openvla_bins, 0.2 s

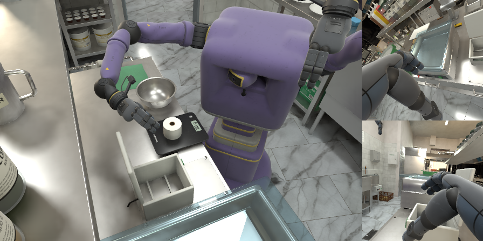R -91 6 825, 76 57 31, 19 26 -95, 83, tips 17 -11 104, 26 92 107, 7 92 107. L 290 -118 589, 0 69 72, 39 -66 64, 83, tips 17 11 104, 26 -92 107, 7 -92 107. Camera 798, 0 -70 -72

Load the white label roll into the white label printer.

126 126 148 145 119 106 255 128 128 128 128 128 128 128 128 128 128 128 128 128 128 128 255 128 128 128 128 128 128 128 128 128
